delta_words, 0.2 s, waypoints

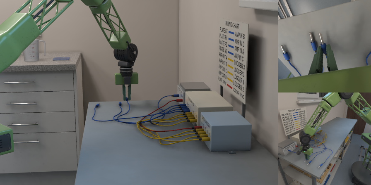R -66 516 2102, 0 100 0, 99 0 13, 12. Base. Camera 538, 0 22 98, 100 1 0

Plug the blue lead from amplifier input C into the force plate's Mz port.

R right 6 up 41 near 2 cw 13 close 12 B500500500
